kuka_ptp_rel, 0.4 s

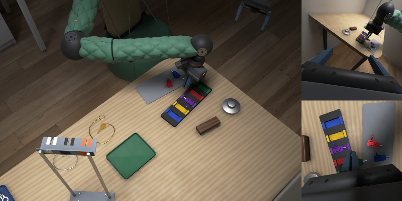R joints 86 56 -84 100 -106 107 -46, 791 -420 806, -2 -33 -94, -100 4 1, 3. L joints 50 26 -37 107 -102 61 -9, 816 -31 896, 29 -88 -38, -92 -37 15, 110. Torso joints 451. Camera 1289 -1071 1963, -40 36 -84, 71 70 -4

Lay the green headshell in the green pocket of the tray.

R: PTP_REL {A1 2.18, A2 -5.76, A3 -3.81, A4 -6.32, A5 0.21, A6 -2.65, A7 -2.61}
R: GRIP(0.0)
L: PTP_REL {A1 0.02, A2 -0.06, A3 -0.09, A4 0.08, A5 -0.20, A6 -0.02, A7 0.15}
